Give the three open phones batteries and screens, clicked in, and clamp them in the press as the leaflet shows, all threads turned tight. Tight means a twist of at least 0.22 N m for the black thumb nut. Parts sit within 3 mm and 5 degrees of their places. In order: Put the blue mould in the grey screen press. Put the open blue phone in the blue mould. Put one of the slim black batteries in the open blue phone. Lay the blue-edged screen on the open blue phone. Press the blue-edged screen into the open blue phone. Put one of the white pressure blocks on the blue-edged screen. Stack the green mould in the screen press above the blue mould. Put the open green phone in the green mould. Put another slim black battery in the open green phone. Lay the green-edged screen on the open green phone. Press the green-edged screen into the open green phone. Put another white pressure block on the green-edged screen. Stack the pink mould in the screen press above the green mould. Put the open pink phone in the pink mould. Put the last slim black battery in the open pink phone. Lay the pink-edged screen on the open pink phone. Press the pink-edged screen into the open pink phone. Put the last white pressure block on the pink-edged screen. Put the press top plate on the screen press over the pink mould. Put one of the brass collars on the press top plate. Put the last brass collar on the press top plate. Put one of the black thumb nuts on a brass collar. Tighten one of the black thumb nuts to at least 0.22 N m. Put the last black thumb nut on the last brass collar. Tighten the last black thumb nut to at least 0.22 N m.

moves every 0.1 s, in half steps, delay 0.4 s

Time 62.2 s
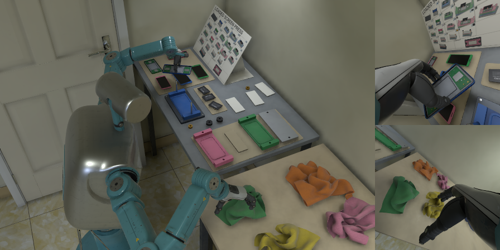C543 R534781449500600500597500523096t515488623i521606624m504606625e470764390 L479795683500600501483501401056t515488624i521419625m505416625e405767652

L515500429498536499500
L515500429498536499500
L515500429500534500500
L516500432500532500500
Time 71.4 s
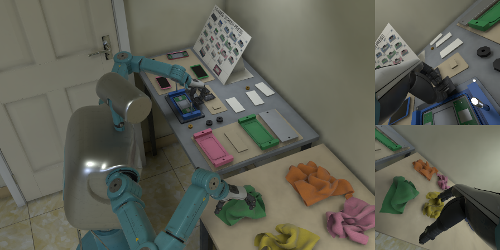C543 R534781449500600500597500523096t515488623i521606624m504606625e469764390 L502816641500600501416501446028t515475625i521433625m504431625e409769652

L479516501
L491514500
L497504501500502500500
L500500500
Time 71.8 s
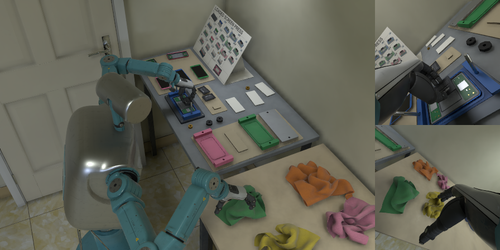C543 R534781449500600500597500523096t515488623i521606624m504606625e469764390 L491816641501600500410501457028t515475625i521433625m504431625e397772651

L500500500500500500500
hold
hold
L502506501
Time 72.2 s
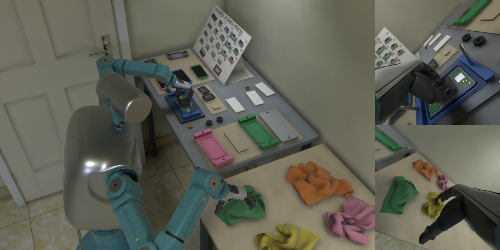C543 R534781449500600500597500523096t515488623i521606624m504606625e469764390 L488818641501600500408501460028t515475625i521433625m504431625e394773650

L502512501
L502512501
L501510498
L500508500
L500506500
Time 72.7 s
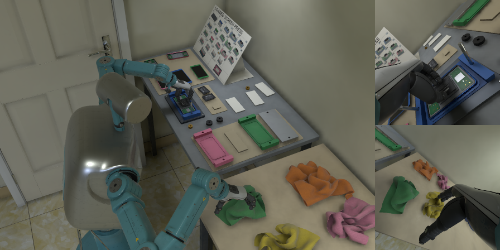C543 R534781449500600500597500523096t515488623i521606624m504606625e469764390 L488819642501600500408501460028t515475625i521433625m504431625e394773650

hold
hold
Lt501490498m500503499
Lt501495499i500502500m500502500
